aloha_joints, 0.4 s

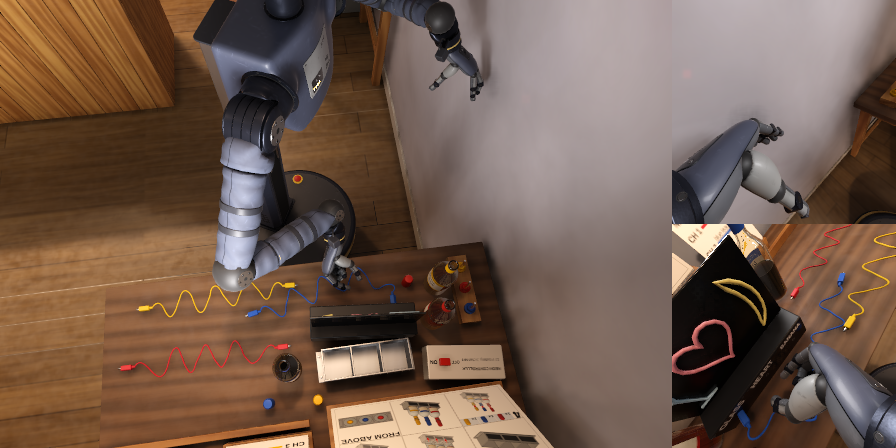R joints 6 54 -63 118 -7 -96 -138, 350 -349 92, 82 -19 -54, -50 -70 -51, 16, tips 14 26 124, 15 68 126, 7 44 74, -10 40 66, -21 39 59. L joints 17 43 -18 135 35 -96 56, 439 215 298, -4 -20 -98, -98 -16 7, 96, tips 15 12 123, 21 -106 124, 4 -106 125, -13 -107 122, -28 -104 102. Torso joints 924. Base. Camera 386 -649 1350, -10 33 -94, 94 35 2
[0.290, 0.756, -0.320, 2.356, 0.611, -1.673, 0.971, 1.00, 0.015, 0.012, 0.123, 0.021, -0.106, 0.124, 0.004, -0.106, 0.125, -0.013, -0.107, 0.122, -0.028, -0.104, 0.102, 0.097, 0.934, -1.102, 2.056, -0.127, -1.673, -2.404, 0.16, 0.014, 0.026, 0.124, 0.015, 0.068, 0.126, 0.007, 0.044, 0.074, -0.010, 0.040, 0.066, -0.021, 0.039, 0.059, 0.924, 0.000, 0.000, 0.000]

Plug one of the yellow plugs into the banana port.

[0.291, 0.756, -0.321, 2.356, 0.609, -1.674, 0.972, 1.00, 0.015, 0.012, 0.123, 0.021, -0.106, 0.124, 0.004, -0.106, 0.125, -0.013, -0.107, 0.122, -0.028, -0.104, 0.102, -0.109, 1.176, -1.323, 2.163, -0.477, -1.604, -2.371, 0.16, 0.014, 0.026, 0.124, 0.015, 0.067, 0.125, 0.007, 0.044, 0.075, -0.010, 0.040, 0.066, -0.021, 0.039, 0.059, 0.924, 0.000, 0.000, 0.000]
